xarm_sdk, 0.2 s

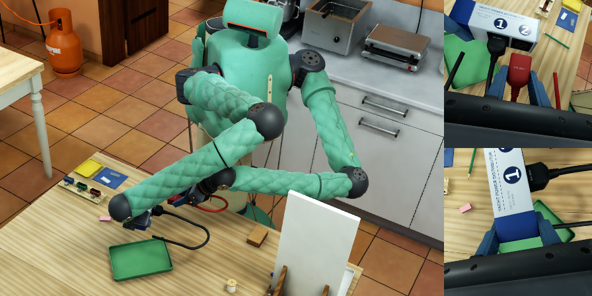R 490 -568 147, -46 33 -83, 59 81 0, 55. L 459 -421 178, -41 -57 -71, -81 59 0, 33. Camera 1795 -856 1516, -72 31 -62, 36 93 6
right.set_servo_cartesian([490.4, -567.9, 147.3, 179.7, -34.4, 144.2])
right.set_gripper_position(423)
left.set_servo_cartesian([459.5, -421.3, 177.5, -179.7, -44.8, -126.5])
left.set_gripper_position(257)

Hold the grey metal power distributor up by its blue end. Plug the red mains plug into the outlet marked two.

right.set_servo_cartesian([489.8, -567.8, 148.2, 179.5, -34.8, 144.2])
right.set_gripper_position(346)
left.set_servo_cartesian([449.0, -435.4, 161.0, -179.6, -44.7, -126.3])
left.set_gripper_position(0)
